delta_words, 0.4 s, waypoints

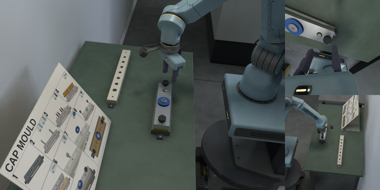R 116 614 840, -1 100 -1, -45 0 89, 50. Camera 724, 3 66 75, 100 -5 0

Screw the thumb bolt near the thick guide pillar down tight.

R right 51 up 72 near 5 tipnear 5 ccw 9 tipleft 8 open 21
